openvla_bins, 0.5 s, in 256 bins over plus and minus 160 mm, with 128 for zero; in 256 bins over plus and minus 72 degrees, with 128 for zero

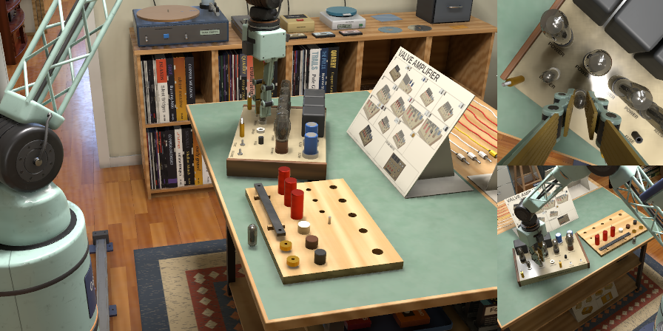R 42 -172 1911, 0 89 45, 44 40 -80, 19. Camera 809, 0 -89 -45

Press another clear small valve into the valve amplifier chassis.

128 123 125 128 128 128 43
